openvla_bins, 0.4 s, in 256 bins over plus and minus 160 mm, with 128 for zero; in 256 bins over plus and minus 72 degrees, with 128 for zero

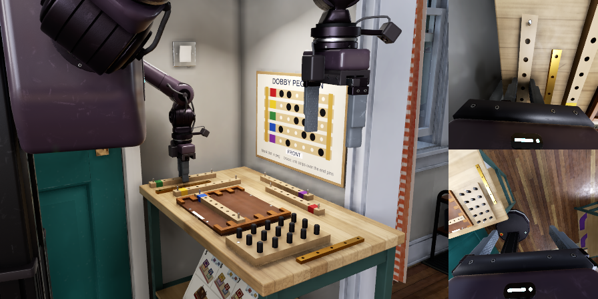R 162 -28 619, 1 97 23, 29 22 -93, 110. L -138 93 1379, 1 97 24, 46 21 -87, 23. Base. Camera 1252, -1 -97 -24

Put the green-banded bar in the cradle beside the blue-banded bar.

128 128 128 128 128 128 255 131 95 113 128 132 129 31 128 128 128
